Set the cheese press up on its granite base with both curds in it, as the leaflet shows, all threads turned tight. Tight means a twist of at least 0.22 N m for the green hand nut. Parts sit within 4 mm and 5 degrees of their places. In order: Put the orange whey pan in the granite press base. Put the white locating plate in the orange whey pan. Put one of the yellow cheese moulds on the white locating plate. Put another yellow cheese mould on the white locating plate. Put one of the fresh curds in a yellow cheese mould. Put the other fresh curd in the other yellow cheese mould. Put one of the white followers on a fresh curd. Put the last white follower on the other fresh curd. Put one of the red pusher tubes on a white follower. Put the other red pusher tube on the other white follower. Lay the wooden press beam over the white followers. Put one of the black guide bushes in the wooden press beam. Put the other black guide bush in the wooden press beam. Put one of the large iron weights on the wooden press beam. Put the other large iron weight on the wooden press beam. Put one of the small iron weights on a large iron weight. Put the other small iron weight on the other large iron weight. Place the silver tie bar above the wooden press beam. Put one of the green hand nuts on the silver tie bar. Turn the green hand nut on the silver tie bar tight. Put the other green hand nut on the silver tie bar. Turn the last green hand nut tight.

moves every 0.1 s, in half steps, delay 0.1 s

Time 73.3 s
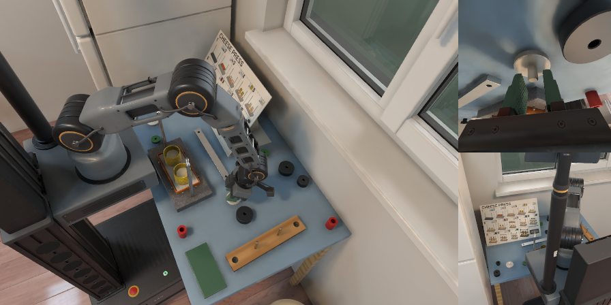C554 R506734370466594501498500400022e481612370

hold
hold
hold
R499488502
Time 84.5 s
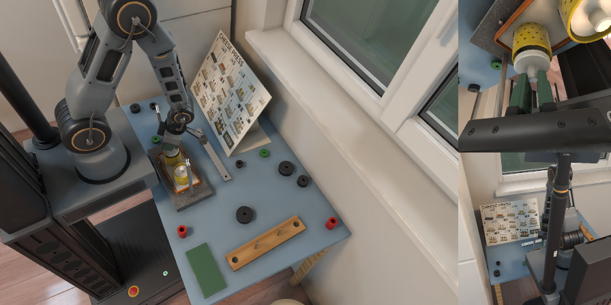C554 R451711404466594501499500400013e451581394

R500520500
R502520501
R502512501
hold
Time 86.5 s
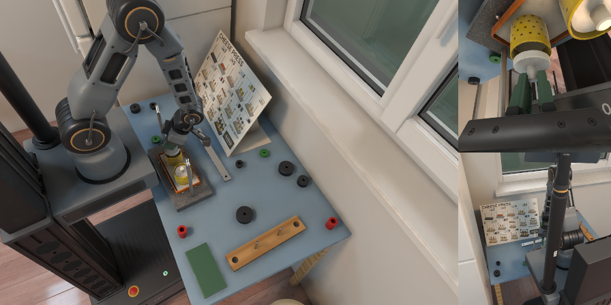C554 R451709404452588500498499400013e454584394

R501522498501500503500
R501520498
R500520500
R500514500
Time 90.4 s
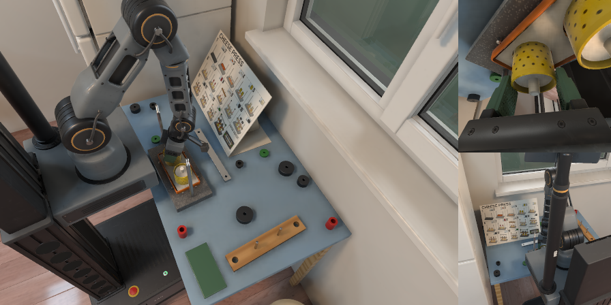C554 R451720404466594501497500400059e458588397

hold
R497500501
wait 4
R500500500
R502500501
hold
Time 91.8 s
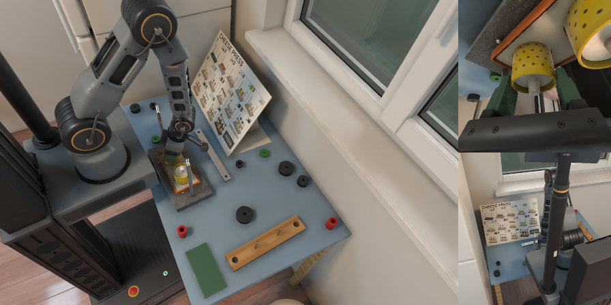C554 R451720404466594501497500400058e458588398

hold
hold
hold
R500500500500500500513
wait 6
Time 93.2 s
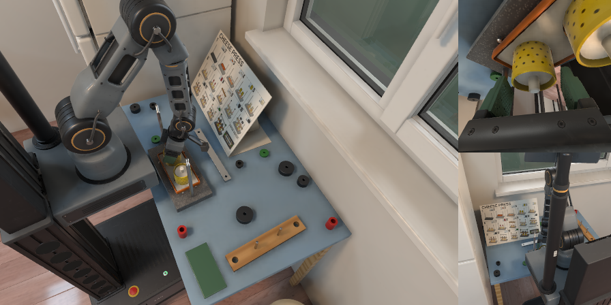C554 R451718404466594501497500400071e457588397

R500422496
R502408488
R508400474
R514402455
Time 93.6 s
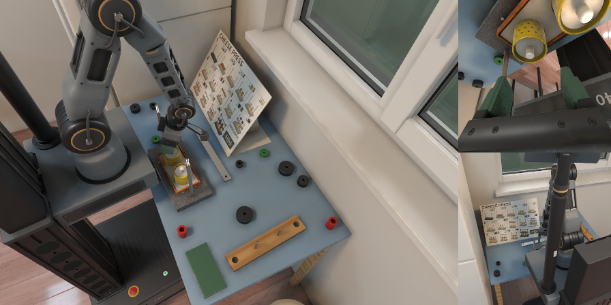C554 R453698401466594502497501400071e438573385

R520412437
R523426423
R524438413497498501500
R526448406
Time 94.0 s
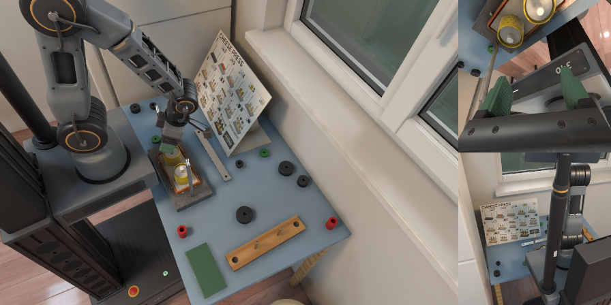C554 R457683388466594502497501400071e425568376

R525456399
R523464396
R522470393
R519484394
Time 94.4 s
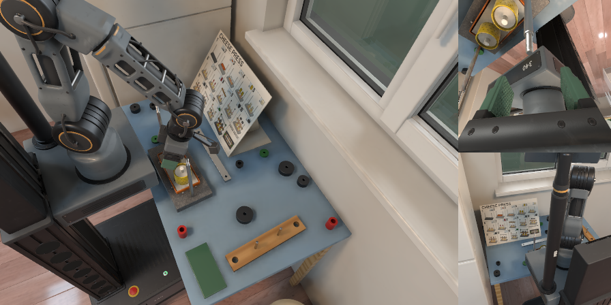C554 R462674367466594501497501400071e418567372

R515502393
R509530404
R505562422
R501588445
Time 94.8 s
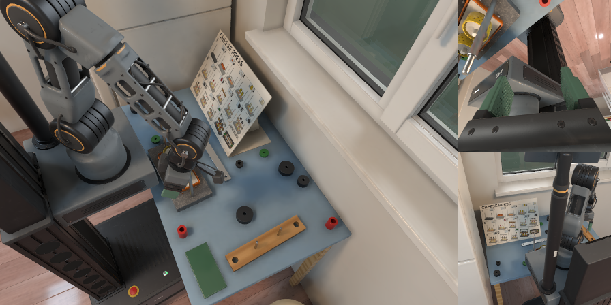C554 R464679344466594501497501400071e428569365

R500604463
R499610477498498499500
R499614486
R498612492
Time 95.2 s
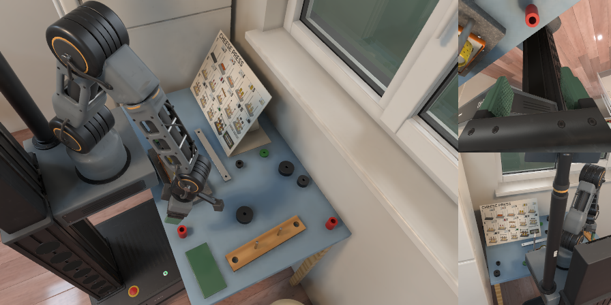C554 R464698338466594501498500400071e442575357

R499610495
R499598497
R500574500
R500544500
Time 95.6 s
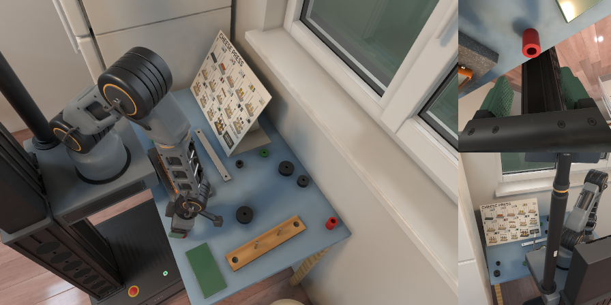C554 R464720337466594501498500400071e460589348

R500520500
hold
hold
hold
R500512500500500500479
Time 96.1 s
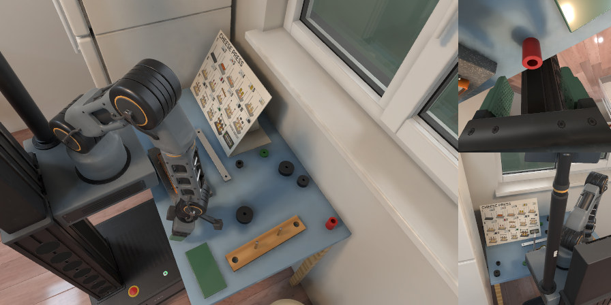C554 R464724337466594500498500400071e464594346

R503528499
R503536499
R500538500
R500532500
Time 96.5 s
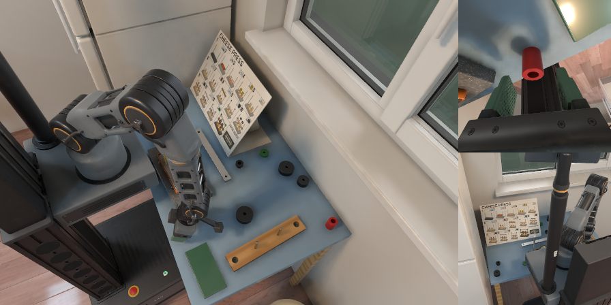C554 R464730337466594500499500400057e467598344

R500522500
R500510500
hold
hold
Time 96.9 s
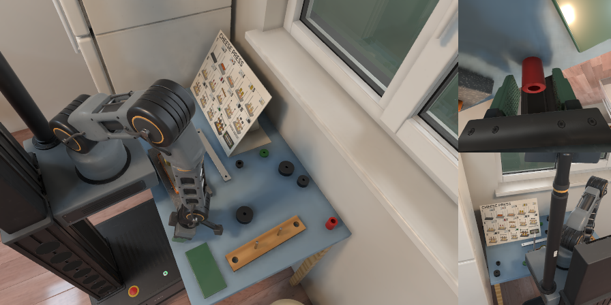C554 R464734337466594500499500400050e469603343

R500500500500500500460
R500500500500500500460
R500500500500500500460
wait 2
R500500500500500500460
R500500500500500500466
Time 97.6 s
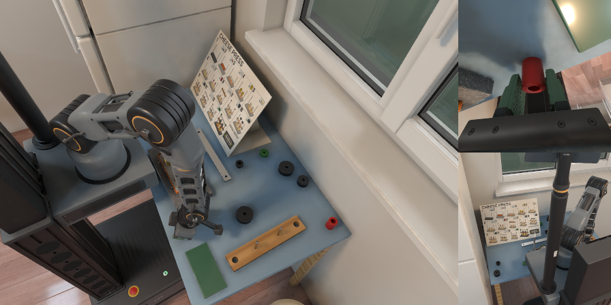C554 R464734337466594500499500400030e469603343

hold
R500496500
R500478500
R500456500
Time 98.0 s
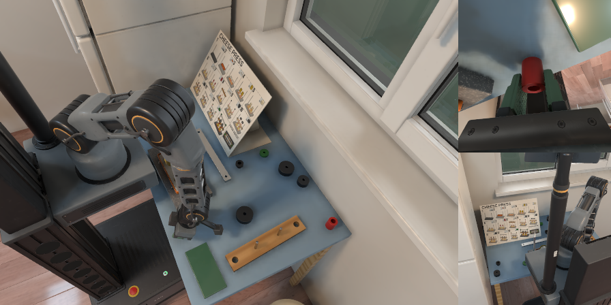C554 R464733337466594500498500400029e469603343

R499430502500496500500
R497408505500494500500
R497398510501492503500
R497398514501492503500
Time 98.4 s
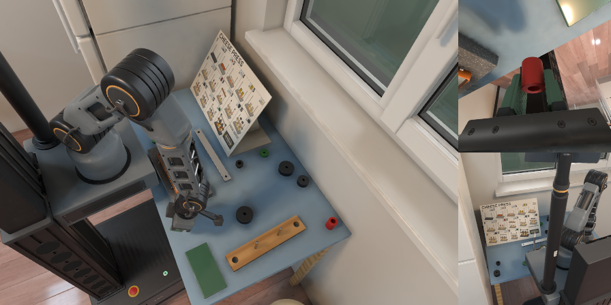C554 R464717338467594499502500400029e461590348

R497398521502492501500
R493398528500492500500
R492402539500492500500
R493410549501492503500
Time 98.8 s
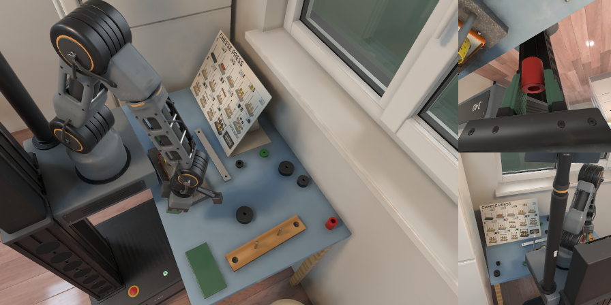C554 R463695343467594497508499400029e443575359

R492418562501490503500
R491428576502490501500
R491448589502492501500
R492468595502492501500
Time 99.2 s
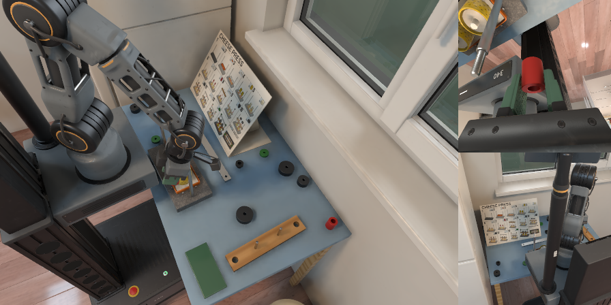C554 R461678357467594494515499401029e424568369

R496496599502492501500
R499524594502492501500
R502556577502492501500
R505582556502494501500
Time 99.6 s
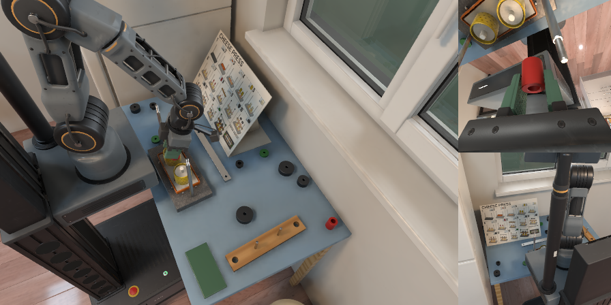C554 R461682378467594492522499402029e425568374

R505594535502496501500
R505596519501496498500
R502578508501498498500
R501556503
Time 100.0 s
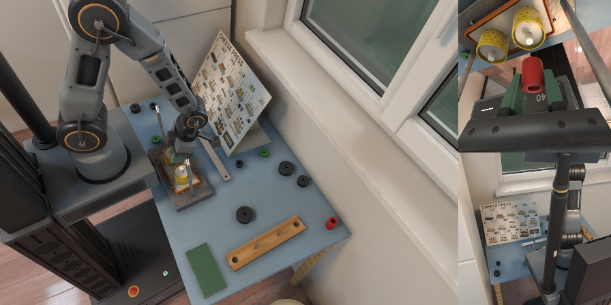C554 R461700384467594491524500403029e445575380

R500528500
R500510500
hold
hold
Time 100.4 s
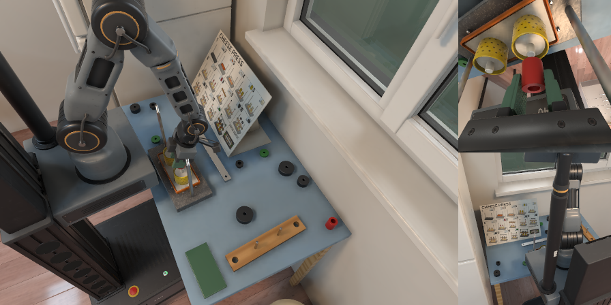C554 R461704384467594492524500403029e449577381

R499514502
R499526502501500498500
R499532502
R500528500
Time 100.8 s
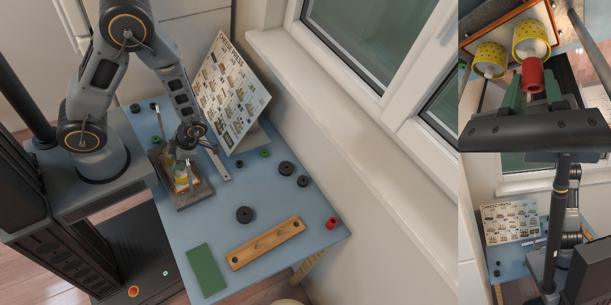C554 R461708384467594492524500403029e451579382

R500524500
R500520500
R500512500
hold
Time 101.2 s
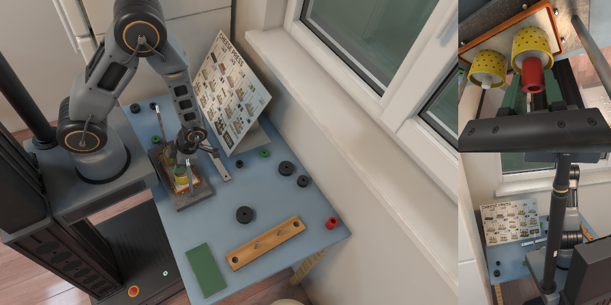C554 R461713384467594492524500403029e457583383

hold
hold
R500500500498500499521
hold
R500500500500500500500
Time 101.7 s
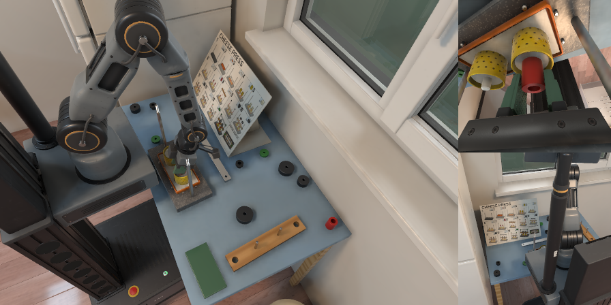C554 R461713384468594492524499403029e457583383

hold
hold
hold
hold
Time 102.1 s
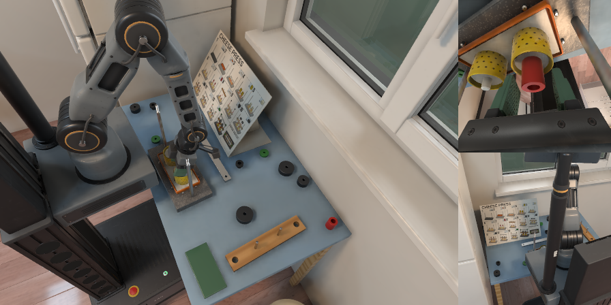C554 R461713384468594492524500403050e457583383

hold
R500490500
R500470500
R505456503
R513452510
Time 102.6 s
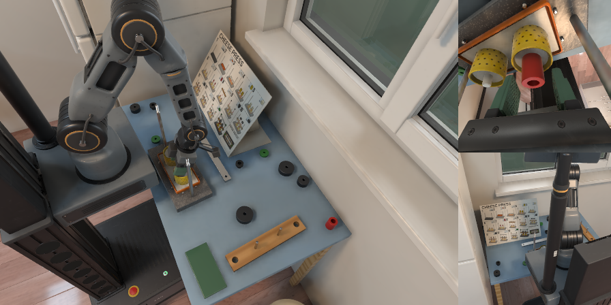C554 R461710384468594492524500403050e454581383

R537456512501500498500
R566460510501500494500
R587464501503502490500
R595468490504502484500
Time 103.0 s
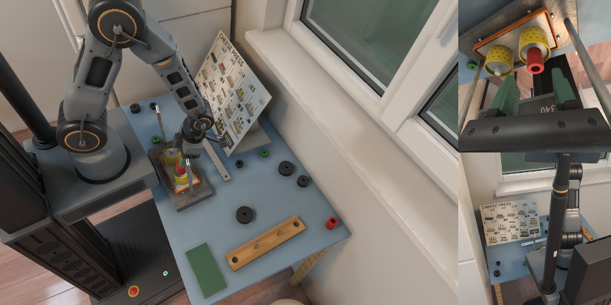C554 R471700386471595492524500403050e447576380

R597468479505502480500
R595468471505502480500
R593468466504504477500
R592468463504504477500
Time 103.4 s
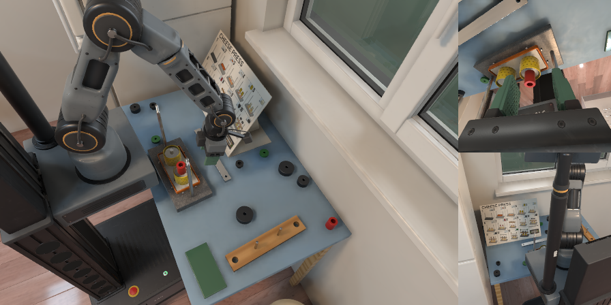C554 R489693382482598496523500403050e447576377

R592466460505504475500
R591466457505502475500
R589466454504502477500
R589466452504504477500
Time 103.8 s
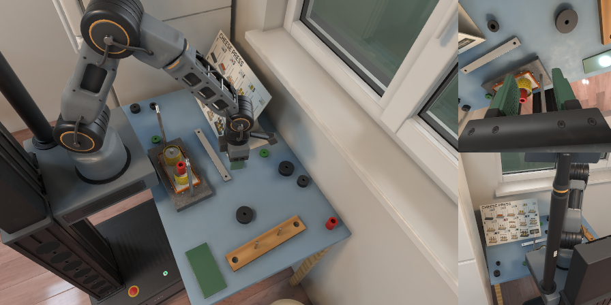C554 R509686374500600500520500402050e448577373

R585466452503504479500
R582466453503502479500
R568472458503502483500
R551480467501502489500
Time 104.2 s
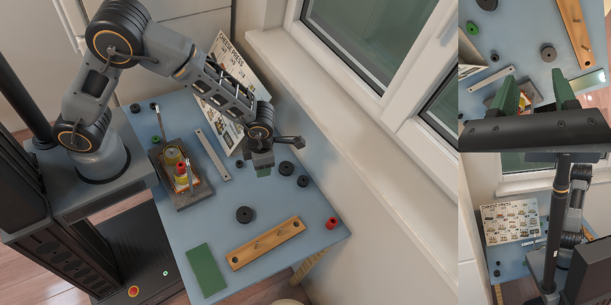C554 R530678362517599503518500402050e453579367

R532488479501500494500
hold
hold
hold
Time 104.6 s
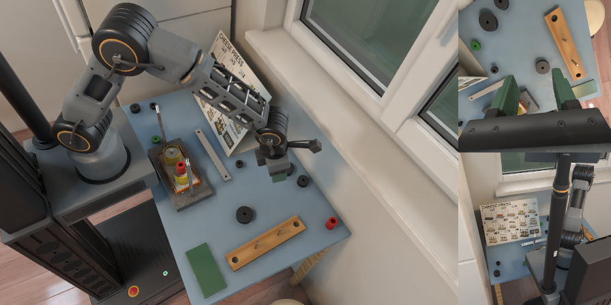C554 R535676358521598504517500402050e454581366

hold
R500500500
B500500506
B500500516
B500500530
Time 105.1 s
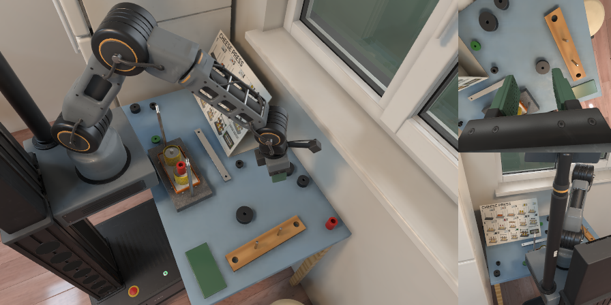C554 R535676359521598504518500402050e454580366

R499500502 B500500542
B500500552
R501500503 B500500560
B500500567
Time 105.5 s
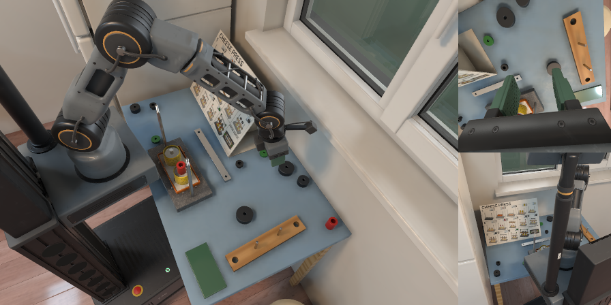C554 R535676378520598507531500405050e453580375

R499500502 B501500573
B501500577
B501500579
B500500579
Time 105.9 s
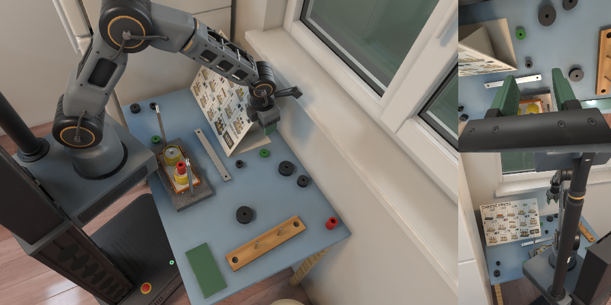C554 R530676404518598510548500412050e451580385

B500500577
B501500573
B501500568
B501500561
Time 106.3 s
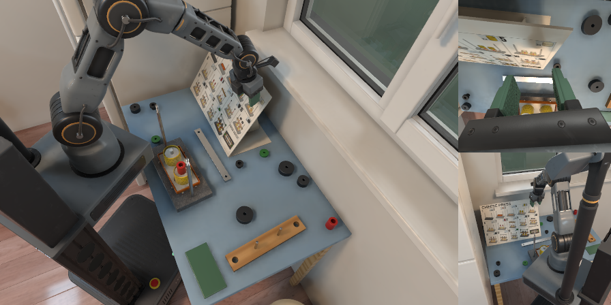C554 R516676436515598515569500427050e443580398

B500500551
B500500540
R501500498 B501500529
B501500517
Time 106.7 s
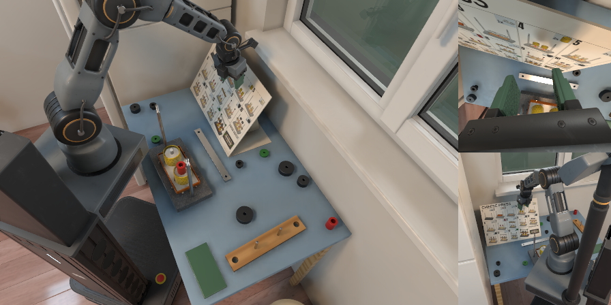C554 R505676451513598516578500437050e439580403

R503500499 B499500506
B492500500
B481500497
B468500494
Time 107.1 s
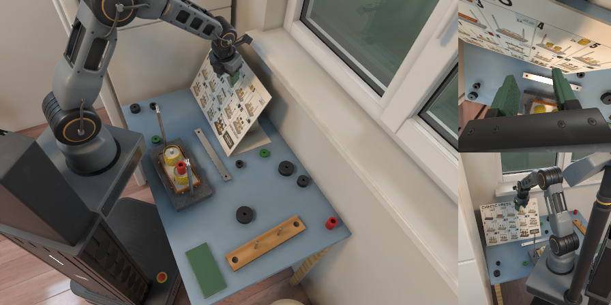C554 R502676453512598517580500440050e437580403

B458500491
B449501490
B441501491
B436501492
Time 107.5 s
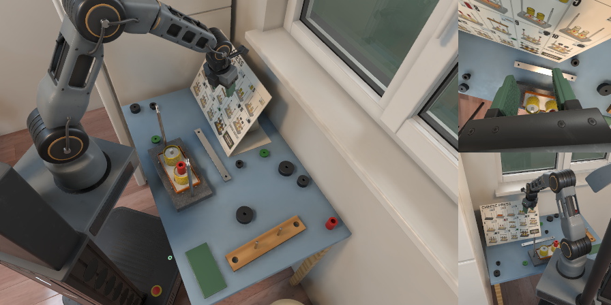C554 R498676436513598517579500439050e433581387

B434501493
B434501492
B437501494
R500500500 B442501495
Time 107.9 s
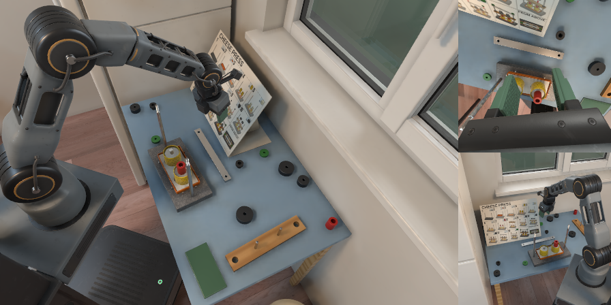C554 R490676403513598517578500437050e423580353

B449501495
B458501497
B469501499
B482500500
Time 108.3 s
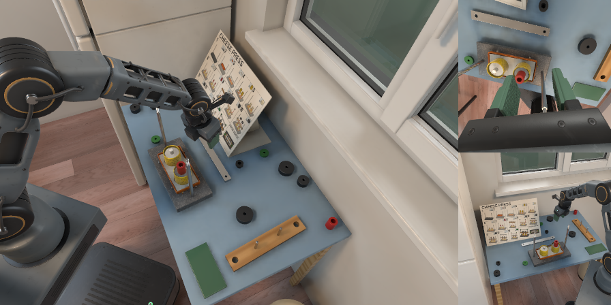C554 R486676384513598516577500436050e419580338

B494500500
B506500492
B516500480
R502502501 B525500465
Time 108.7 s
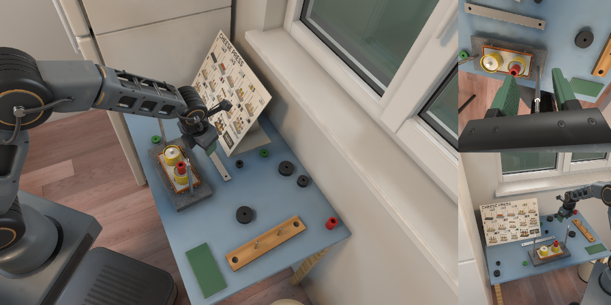C554 R485676379514598516576500435050e418580334

B534499452
R503502499 B541498441
B547497432
B551497428
